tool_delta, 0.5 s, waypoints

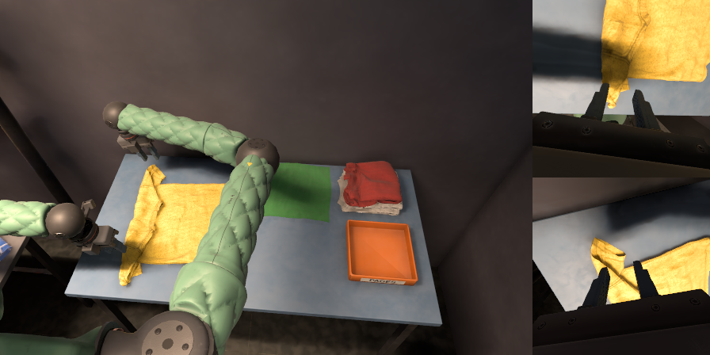R -423 986 906, 24 97 5, 97 -24 -9, 38. L -455 987 539, 26 96 14, 96 -24 -11, 38. Base. Camera 1097, -1 77 63, 100 1 0

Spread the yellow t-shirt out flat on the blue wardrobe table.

R452536515528488500503 L550535527528497502503 B500500500
